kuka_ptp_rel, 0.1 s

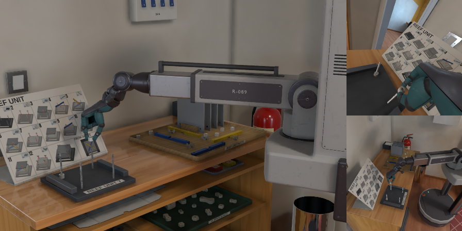R joints -9 90 124 10 -53 -2, 751 158 135, -1 16 -99, 98 18 2, 0, tips 15 36 121, 16 63 122, 7 33 70, -8 29 64, -17 31 57. Torso joints 684. Base. Camera -214 1448 627, 43 -86 -25, -90 -45 -1

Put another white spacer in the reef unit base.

PTP_REL {A1 -0.02, A2 -0.10, A3 -0.2, A4 0.00, A5 0.10, A6 0.00}
GRIP(0.2)
